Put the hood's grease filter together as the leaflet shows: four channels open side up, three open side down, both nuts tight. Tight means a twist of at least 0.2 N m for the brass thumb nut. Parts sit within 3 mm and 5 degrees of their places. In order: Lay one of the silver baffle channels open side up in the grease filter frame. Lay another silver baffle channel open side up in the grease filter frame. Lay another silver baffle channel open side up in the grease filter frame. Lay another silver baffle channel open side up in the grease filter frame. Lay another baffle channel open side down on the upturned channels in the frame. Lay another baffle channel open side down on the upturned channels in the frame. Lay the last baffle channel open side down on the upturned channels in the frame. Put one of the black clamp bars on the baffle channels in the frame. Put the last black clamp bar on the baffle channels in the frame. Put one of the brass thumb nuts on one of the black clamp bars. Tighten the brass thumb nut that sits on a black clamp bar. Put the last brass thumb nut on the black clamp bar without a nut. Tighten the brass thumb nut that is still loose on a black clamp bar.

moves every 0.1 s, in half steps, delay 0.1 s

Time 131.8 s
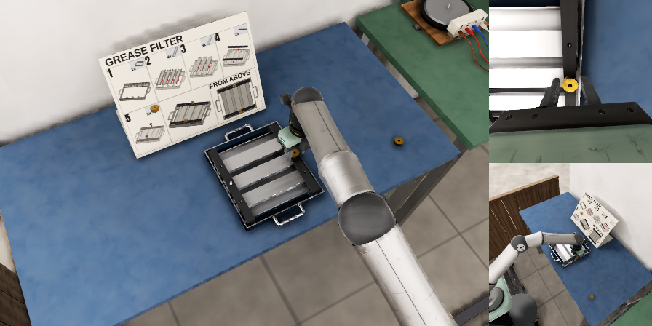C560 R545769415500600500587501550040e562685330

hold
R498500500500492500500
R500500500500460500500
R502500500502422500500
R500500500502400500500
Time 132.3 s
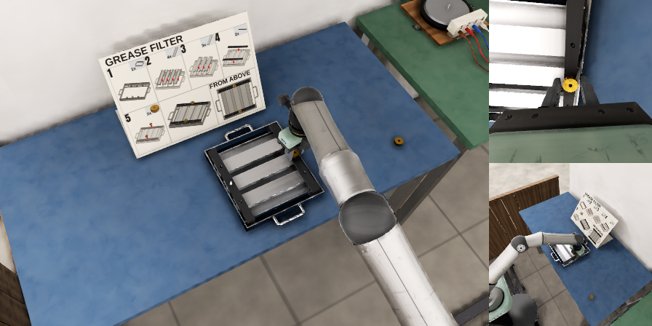C560 R545769415500600500575500566033e562685330

R500500500500392500500
R500500500500390500500
R500498500500388500500
R500500500500388500500
R500500500500388500500
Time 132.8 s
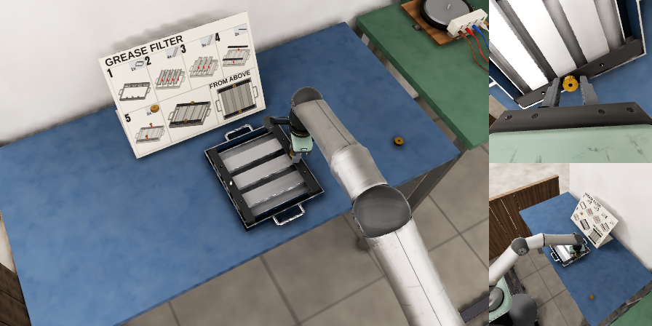C560 R544769415500600500482500598033e568682332

R500500500500388500500
R500500500500388500500
R500500500500388500500
R500500500500388500500
R500500500500388500500
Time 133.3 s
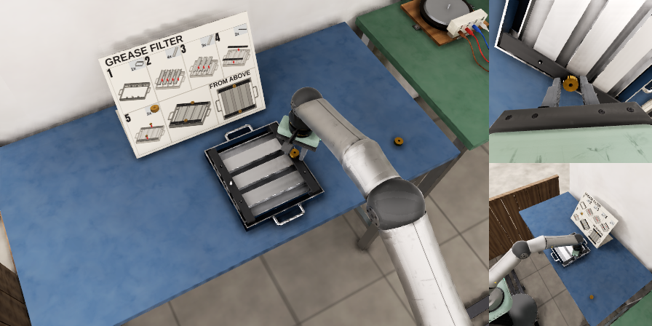C560 R544769415500600500405500531033e574681335

R500500500500388500500
R500500500500388500500
R500500500500388500500
R500500500500388500500
R500500500500388500500
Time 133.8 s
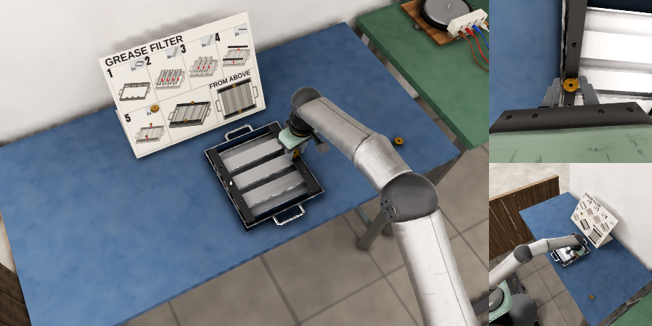C560 R545769415500600500427500431033e581680338

R500502500500388500500
R500500500500388500500
R500500500500388500500
R500500500500388500500
R500500500500390500500
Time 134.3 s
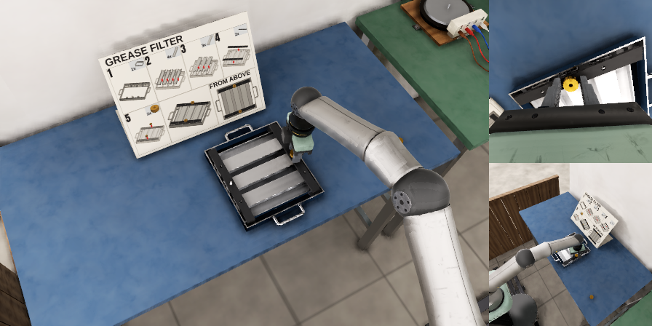C560 R544769415500600500526500403033e587681341

R500500500500390500500
R502500500500388500500
R500500500500390500500
R500500500500408502500
R500500500500434502467
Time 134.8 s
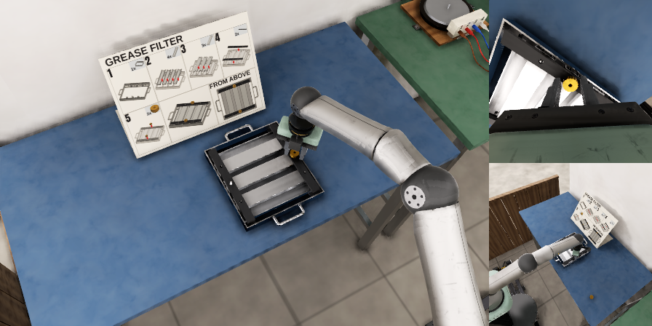C560 R544769415500600500596500473033e593684344

R500500500500464500500
hold
hold
hold
hold
R500502500500540500500
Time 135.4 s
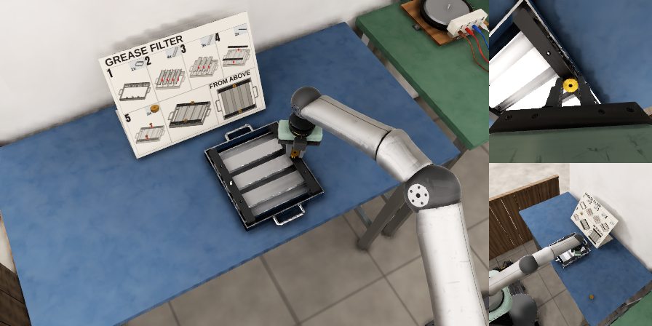C560 R544769415500600500600500496024e594684345

R500502500500582500500
R500502500500602500500
R500502500500608500500
R500502500500610498500
R500502500500612498500
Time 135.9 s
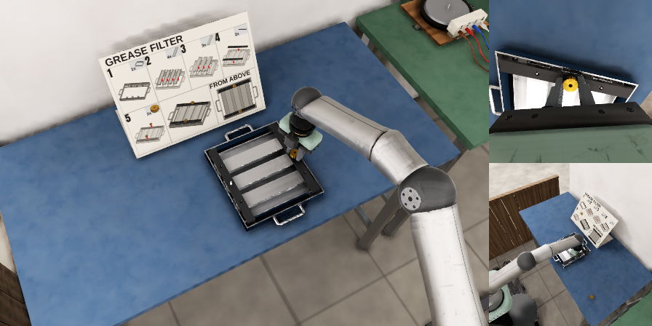C560 R545769415500600500565500424024e591682343

R498502500500612500500
R498502500500612500500
R498502500500612500500
R498502502500612500500
R498502502500612500500
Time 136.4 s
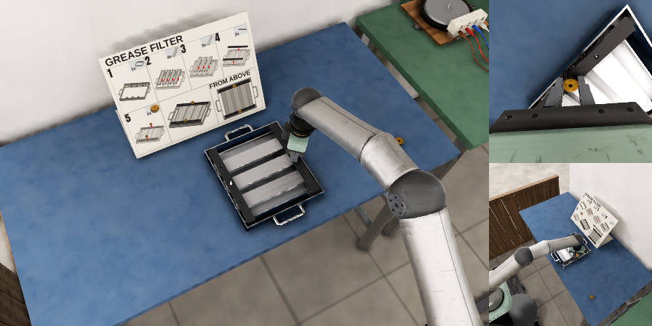C560 R545769415500600500464500407024e584680339

R498502502500612500500
R498502502500612500500
R498502502500612500500
R500502502500612500500
R500502502500612500500
